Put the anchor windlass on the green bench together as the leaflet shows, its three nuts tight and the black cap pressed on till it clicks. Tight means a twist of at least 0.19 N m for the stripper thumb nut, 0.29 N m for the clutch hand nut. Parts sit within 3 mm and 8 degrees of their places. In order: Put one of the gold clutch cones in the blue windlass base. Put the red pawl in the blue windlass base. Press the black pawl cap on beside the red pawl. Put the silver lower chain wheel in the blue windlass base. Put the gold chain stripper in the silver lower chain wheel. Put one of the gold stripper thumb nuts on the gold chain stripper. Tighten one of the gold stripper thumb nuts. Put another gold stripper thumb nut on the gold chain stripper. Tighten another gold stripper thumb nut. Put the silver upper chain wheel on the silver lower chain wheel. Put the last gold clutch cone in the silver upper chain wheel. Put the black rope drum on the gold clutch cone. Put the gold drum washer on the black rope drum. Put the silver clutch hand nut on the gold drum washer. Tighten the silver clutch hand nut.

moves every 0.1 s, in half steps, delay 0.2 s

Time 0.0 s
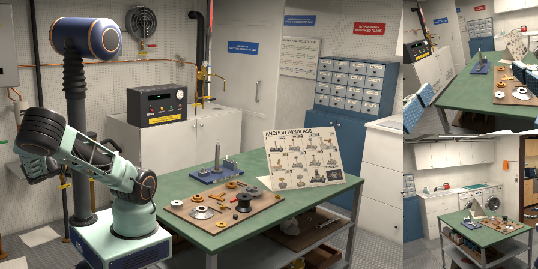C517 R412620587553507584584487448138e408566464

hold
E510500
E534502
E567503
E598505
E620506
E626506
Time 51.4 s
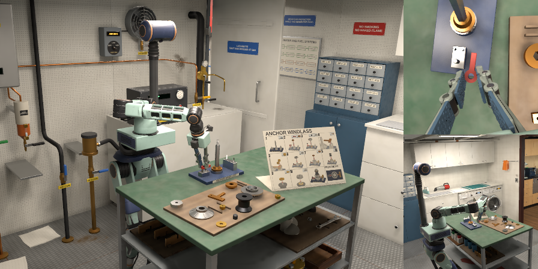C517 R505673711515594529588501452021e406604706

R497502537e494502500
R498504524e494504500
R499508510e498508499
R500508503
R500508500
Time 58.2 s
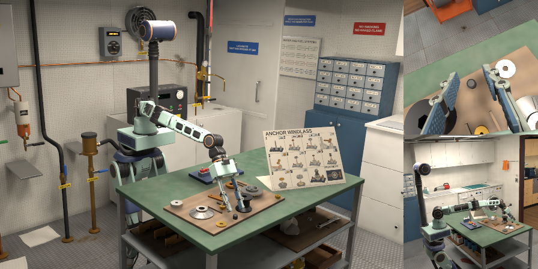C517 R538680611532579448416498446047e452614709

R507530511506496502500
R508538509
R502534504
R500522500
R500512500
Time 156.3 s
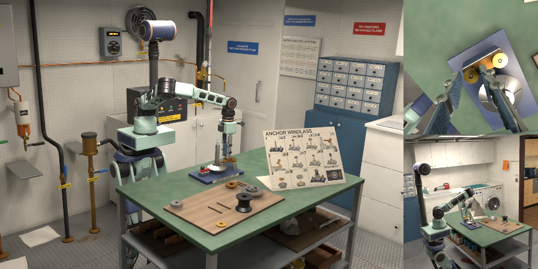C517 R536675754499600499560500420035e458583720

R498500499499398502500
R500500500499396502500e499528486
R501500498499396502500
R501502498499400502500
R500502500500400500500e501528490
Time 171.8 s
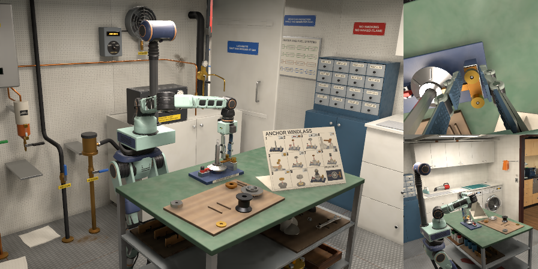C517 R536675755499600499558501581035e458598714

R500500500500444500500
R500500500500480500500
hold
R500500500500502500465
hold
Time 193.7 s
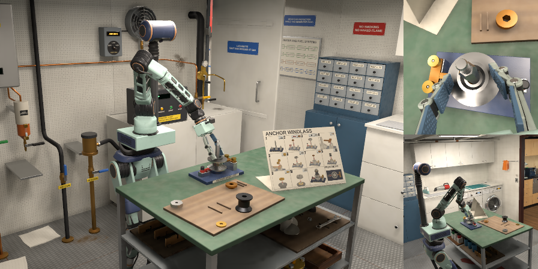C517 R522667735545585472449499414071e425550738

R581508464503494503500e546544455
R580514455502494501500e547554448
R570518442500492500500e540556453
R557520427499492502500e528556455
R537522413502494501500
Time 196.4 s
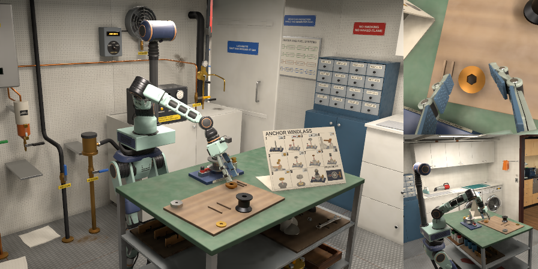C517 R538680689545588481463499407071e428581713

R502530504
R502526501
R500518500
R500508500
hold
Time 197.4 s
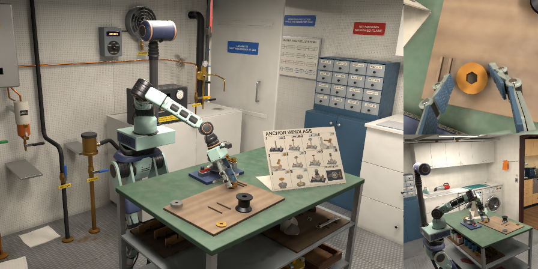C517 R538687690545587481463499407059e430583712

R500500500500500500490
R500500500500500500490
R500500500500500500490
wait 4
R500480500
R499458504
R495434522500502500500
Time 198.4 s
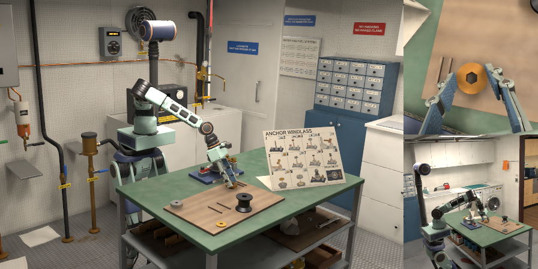C517 R538686690545588481463499407055e429583712

R491420542500506500500e480442530
R488416558500508500500
R485418564500510500500
R484416568501512498500
R486416569500512500500
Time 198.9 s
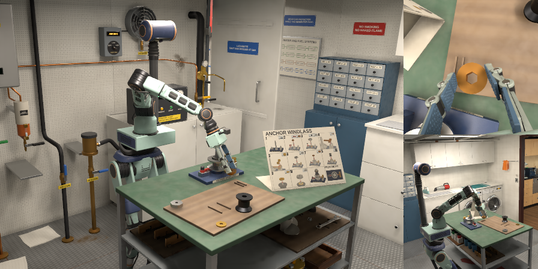C517 R535666701544587478458499409055e425566721

R486416569502512501500
R486418566502510501500
R484420565500510500500e478454557
R485428561500510500500e479462553
R491456545500508500500e488474539
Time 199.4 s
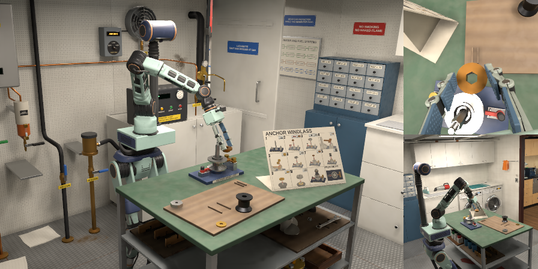C517 R531643719541587473448498415055e420549739

R495486527e497486521
R498500512
hold
hold
hold
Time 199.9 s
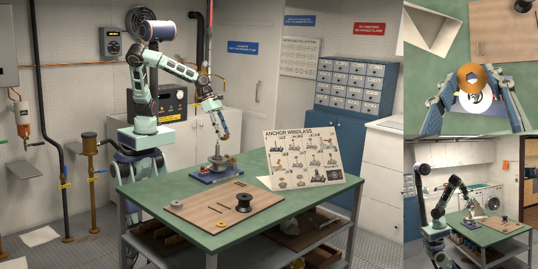C517 R529638726540587472445498417055e418545745

R487498515
R474500533500502500500
R468506541
R469516537
R481530523
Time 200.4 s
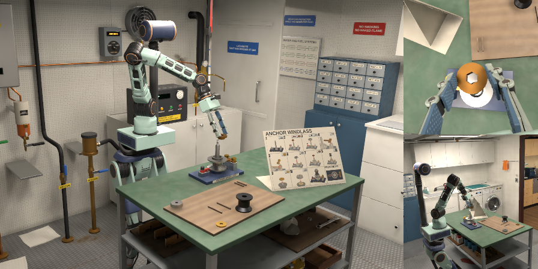C517 R524639732540587471444498417055e415543749

R494540508503500500500
R502542501
R500536500
R499532502
R500526503
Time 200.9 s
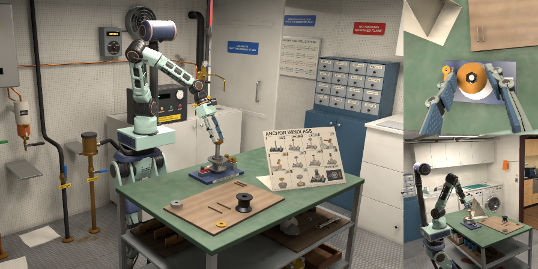C517 R522649734540587472444499417055e418541751

R500514503
hold
hold
R500518503
R500536503
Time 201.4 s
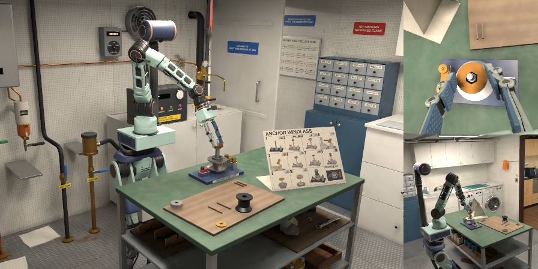C517 R522653734540587472444499417055e421541752

R502550501
R502554501
R502544501
R500526503
R500514503
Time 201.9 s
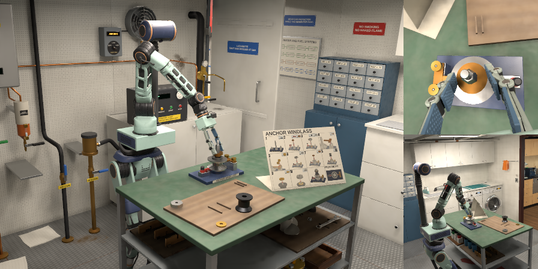C517 R522665734540587472444499417055e429543748

R502512501
hold
hold
R502508501502500501516
hold
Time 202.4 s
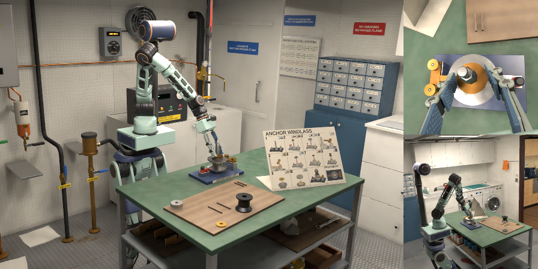C517 R522666734540587471444498417055e431544747

hold
hold
hold
hold
R500480497e484492510
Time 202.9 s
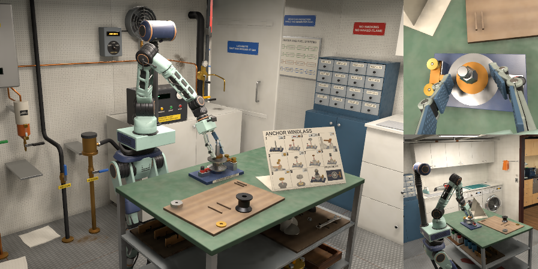C517 R522667734539587472444499417071e431545746

R501456493e472484524
R506438468498504499503e466486518
R514432441500510497504
R520438417500514497500
R524450407498514499500
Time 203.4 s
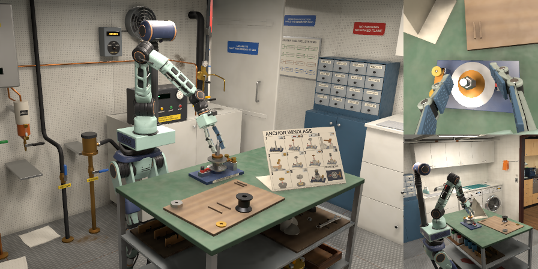C517 R524655728539587470441499420075e424542749

R525470400498514499500
R525486393497514497504
R525502393497512497500
R527512394497512497500e524546444
R527520391497514497500
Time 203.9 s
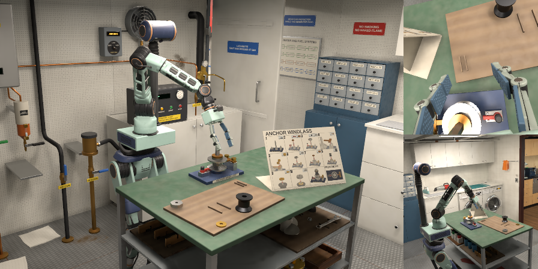C517 R532648698536586465431499428079e426550737

R525524393497516497503
R526526396494516498500
R524530397494516498500
R524532397495514496500
R524534394497514497500
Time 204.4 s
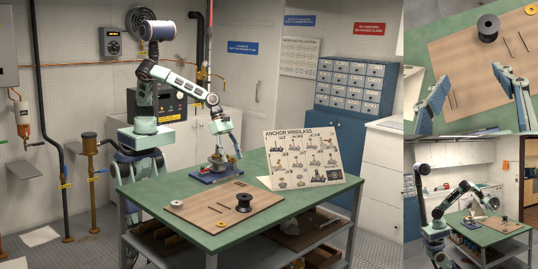C517 R539656669532585458421499439082e436565724

R524532397496514499500
R526534396494514498503
R525532400495514496500
R521532408495514496500
R516536435496510499500
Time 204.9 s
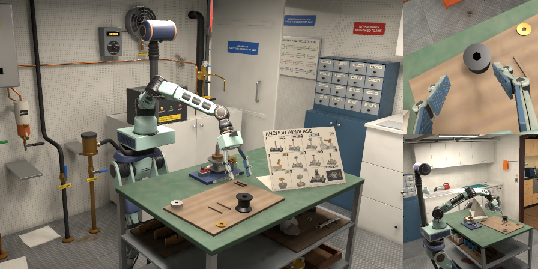C517 R547664641527584453414500449085e450585716

R509536468496504499500
R503520487
R503504497
hold
hold
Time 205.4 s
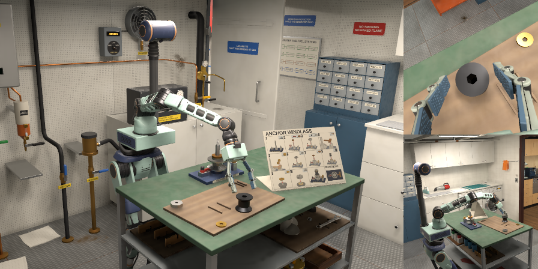C517 R548670635526583451412499452085e456594714

R503516500
R506532502
R506538502
R502532501
R498522499
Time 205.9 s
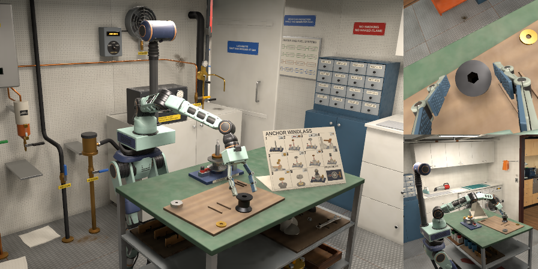C517 R549676635526583451413499452085e457597714

R500510500
R500502500
hold
hold
R500500500500500500460
R500500500500500500460
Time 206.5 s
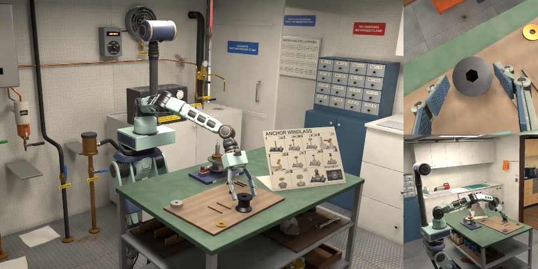C517 R549679635526583451412499452085e458598714

R500500500499500502460
R500500500500500500460
R502500501500500500490
R500500500500500500490
R500500500500500500490
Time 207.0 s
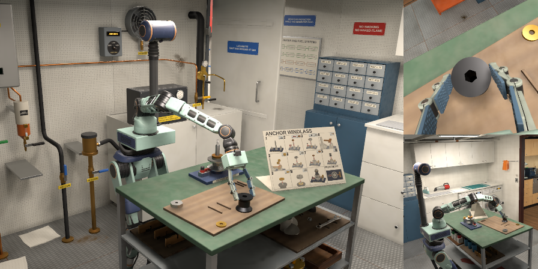C517 R549679635526583450412499452071e458598714

hold
hold
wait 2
R500482500
R499462504
R494442526500498500500
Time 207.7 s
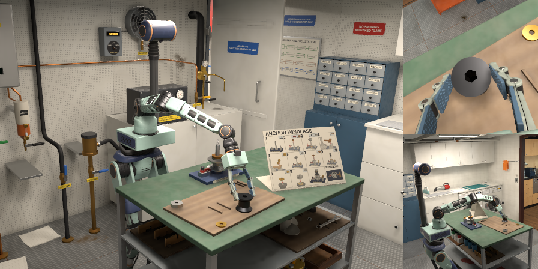C517 R549677635526583451412499452071e458598714

R486436556500496500500e458432509
R482438577498494499500
R477446586500494500500
R476450590502492501500
R476452590502492501500
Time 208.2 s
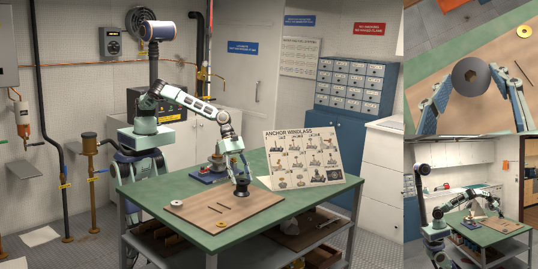C517 R545664650528582451414499449071e447579718

R478452591502492501500
R478450591502492501500
R478450591502494501500
R476452590501494498500
R478452591500492500500e461444549
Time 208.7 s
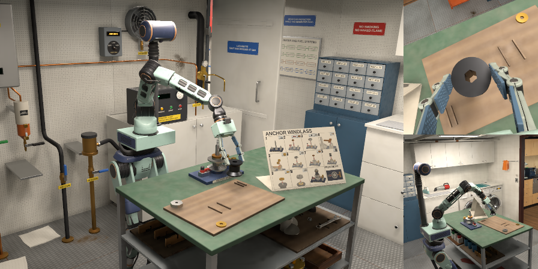C517 R537651674531583453418499443071e437560729

R475452591502492501500e463448553
R476450590502492501500e465450560
R476452590502492501500
R477452588500492500500
R476450590500494500500
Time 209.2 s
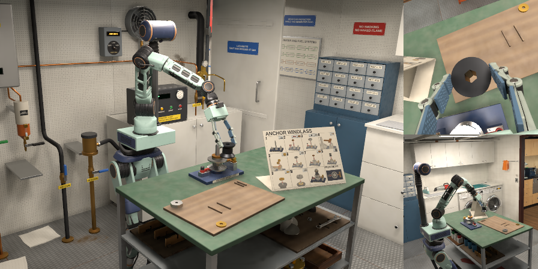C517 R529637701535583456423499436071e426545745

R476452587500494500500
R479460580502494501500
R485482558502496501500
R493502533500496500500
R498506514
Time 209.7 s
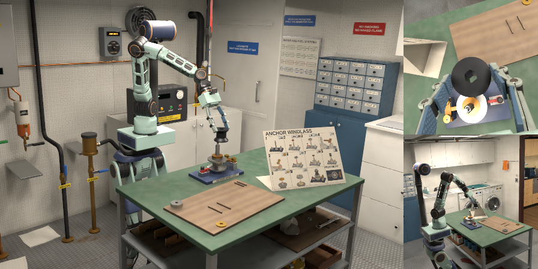C517 R524629721537583458426499433071e418536764

R499500504
hold
hold
R497498519
R495498537
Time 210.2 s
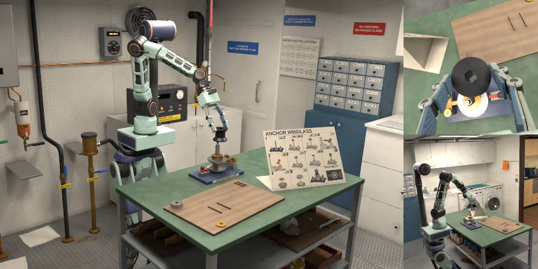C517 R524629721537583458426499432071e418536765

R491498550
R493502554
R494514544500502500500
R495526530
R498534514
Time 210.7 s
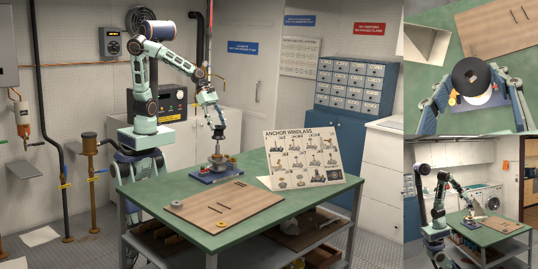C517 R521632734537583458426499433071e417534771

R499540504
R500536503
R500530503
R500526500
R500526503502498501500
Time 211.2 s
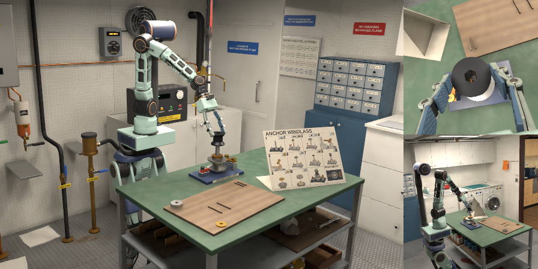C517 R521641735537583457426499433071e425532780

R500514503
hold
hold
R502520501
R502540501
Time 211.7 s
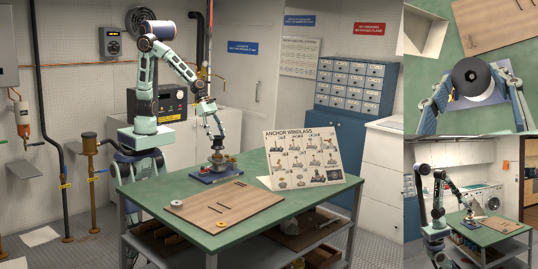C517 R521644735537583458426499433071e428532781

R502544501
R500532503
R500522503
R500516503
R500508503
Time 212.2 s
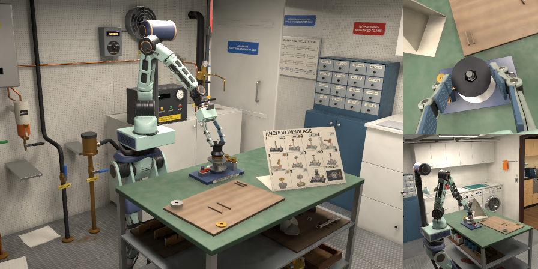C517 R521653735537583458426498433071e432534771

R499504504
hold
hold
R500506503500500500515
hold
hold
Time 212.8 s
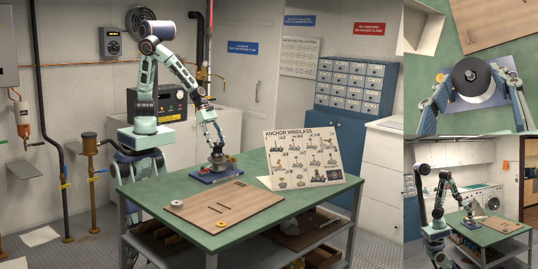C517 R521654735537583458426499433074e432535770

hold
hold
hold
Re493504484
Re487510463
R498498499e485514450
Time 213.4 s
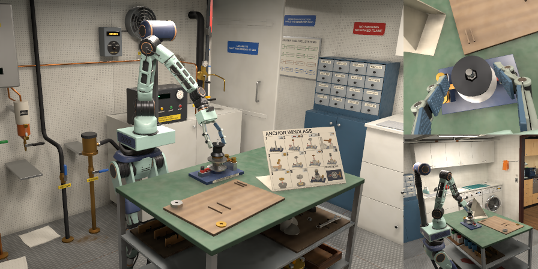C517 R521654735537583458426499433086e432535768

Re482520440
Re482526435
R501500498e483532430
R501498498e483538428
Re484544426
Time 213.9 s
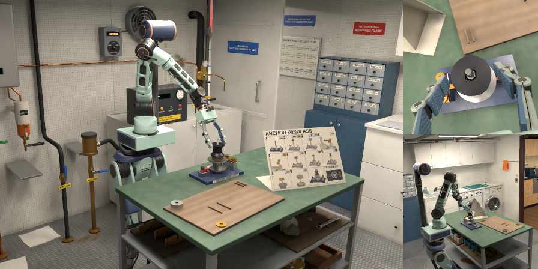C517 R521654735537583458426498432086e427541751

R501500498500502500500e487548426
R500500497e493538447
hold
hold
hold
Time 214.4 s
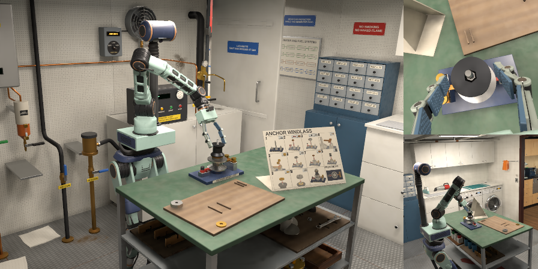C517 R521654735536583458426498433086e425551737

hold
R500480500
R501460493500500500497
R500462460500502497500
R499474423500504497496
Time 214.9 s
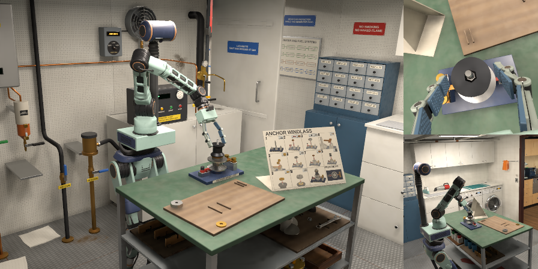C517 R521651735536583458426498433086e422550738

R499488402498504499500e471522475
R500496392497504497496e476528469
R500500389497506497500e483528470
R500500392497506497497e489526472
R500502392497506497500e492528472
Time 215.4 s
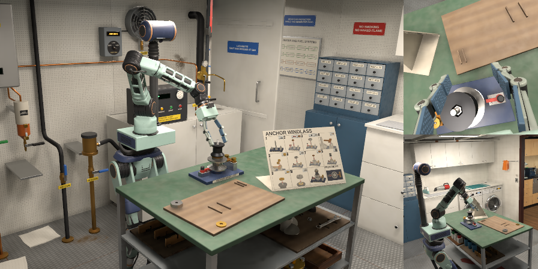C517 R522646712537582456424499435076e415556732

R500504392497506497500e496530471
R499512394497506497500e500534469
R500518395496506499495e504538467
R500524395496506499500e507542467
R500530398495506496500e512544468
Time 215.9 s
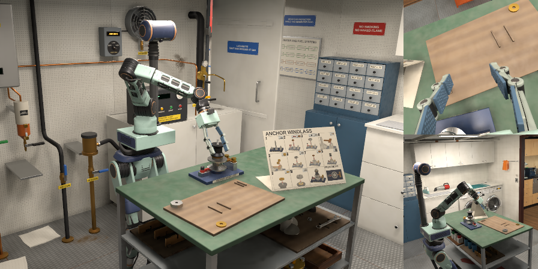C517 R522649682535581453420500440072e414565723

R500534398495506496500e514546468
R502536399496506499496e517550467
R500538401496506499500
R500540401497506497500
R499542399495506496500
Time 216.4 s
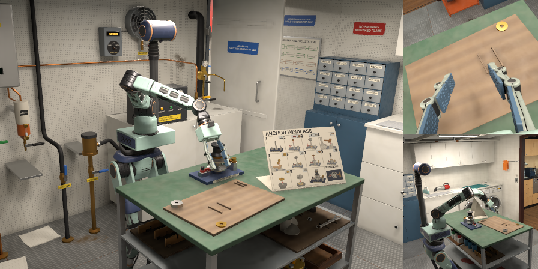C517 R523658652533579449417499444064e418579714

R500542401494506498496
R502542399496506499500
R502542399497506497500
R500540401497506497500
R499538402494506498496
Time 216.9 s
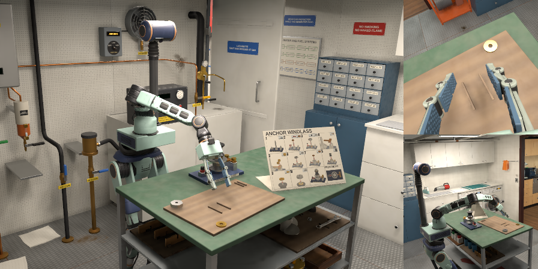C517 R524670623532578446414499449060e428596707

R501540403494506498500
R500542413496506499500
R501542440
R502538470
R502520488497502497500
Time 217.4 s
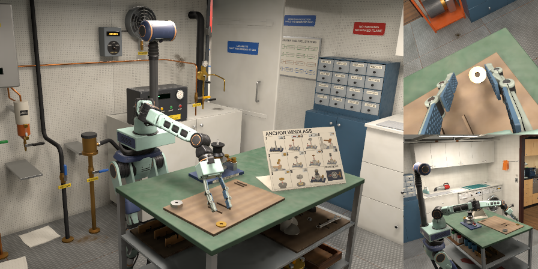C517 R524680601530576443412499452056e444616706

hold
hold
hold
R502500501
R502502501
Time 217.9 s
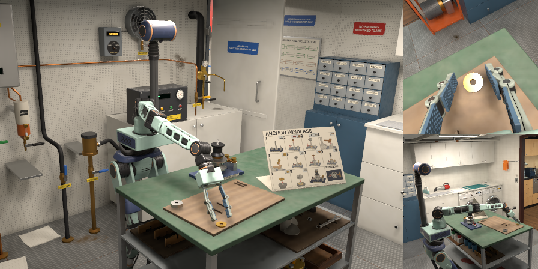C517 R524683599531575442412500453056e446619706

R504512501500500503500
R506526502
R506530502
R502524501
R500514500
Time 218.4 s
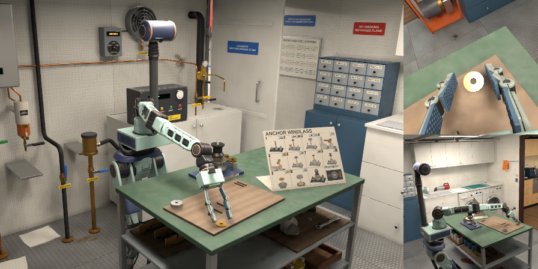C517 R525687599530576442412498453056e448622707

R500506500
hold
hold
R500504500500500500490
R500504500500500500490
R500504500502500501490
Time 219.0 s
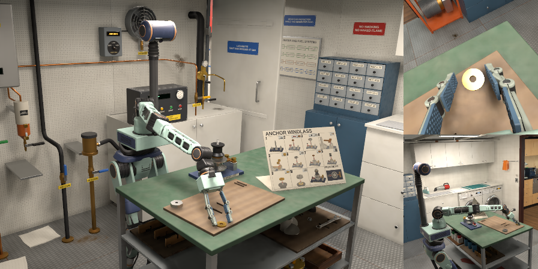C517 R525689599530576442412499453056e448622707

R500504500502500501460
R500504500500500500490
R497504500500500500460
hold
R498504499
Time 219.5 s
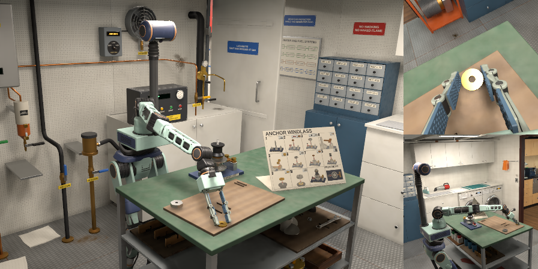C517 R525689599530576442412499453040e448622707

hold
hold
R500482500
R500460506
R503446531500498500500
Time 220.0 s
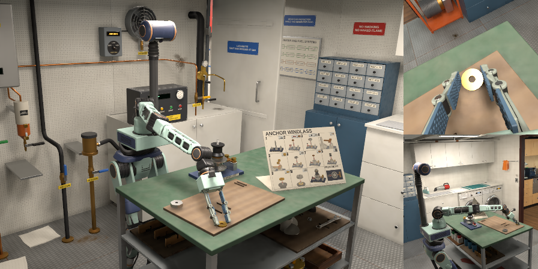C517 R525688599530576442412499453040e448622707

R503450561500496500500e427432490
R501454582500494500500e420424495
R502458596501492498500e432420503
R503460608503492500500
R502462609503492500500
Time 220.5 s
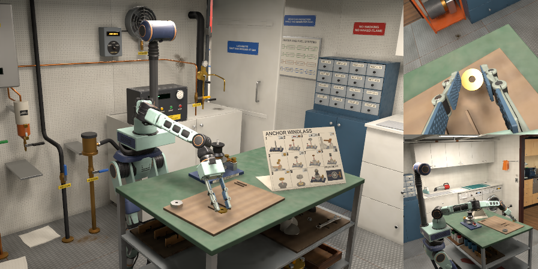C517 R525677613531575442413498450040e431602705

R501464603503492500500
R503464602503494500500
R501462606502494501500e471442525
R503460608502492501500
R503462605502492501500
